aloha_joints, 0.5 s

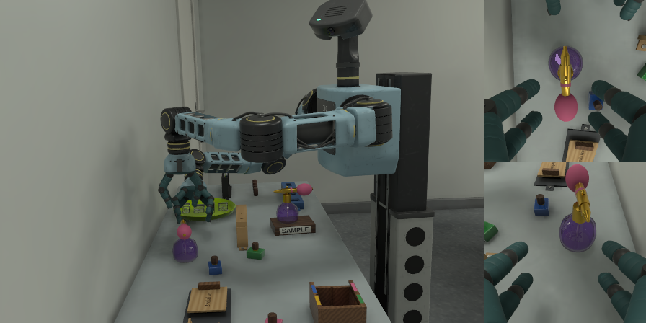R joints 33 30 -35 87 91 -71 24, 506 -45 95, 2 84 -55, 100 -1 2, 71, tips 18 -44 131, 19 44 131, -19 43 131, -19 -43 131. L joints 87 20 -84 77 -94 94 -121, 532 63 172, 1 0 -100, -100 -3 -1, 49, tips 18 33 131, 19 -32 131, -19 -32 131, -19 33 131. Torso joints 694. Base. Camera 466 1293 531, -8 -98 -21, -100 9 -4
[1.518, 0.345, -1.459, 1.342, -1.648, 1.642, -2.116, 0.44, 0.018, 0.033, 0.131, 0.019, -0.032, 0.131, -0.019, -0.032, 0.131, -0.019, 0.033, 0.131, 0.573, 0.519, -0.613, 1.518, 1.592, -1.239, 0.422, 0.64, 0.018, -0.044, 0.131, 0.019, 0.044, 0.131, -0.019, 0.043, 0.131, -0.019, -0.043, 0.131, 0.694, 0.000, 0.000, 0.000]

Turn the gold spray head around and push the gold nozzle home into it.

[1.578, 0.335, -1.424, 1.322, -1.606, 1.711, -2.121, 0.45, 0.018, 0.033, 0.130, 0.019, -0.033, 0.131, -0.019, -0.033, 0.131, -0.019, 0.034, 0.130, 0.553, 0.620, -0.635, 1.680, 1.520, -1.270, 0.542, 0.64, 0.018, -0.044, 0.131, 0.019, 0.044, 0.131, -0.019, 0.044, 0.132, -0.019, -0.043, 0.131, 0.694, 0.000, 0.000, 0.000]
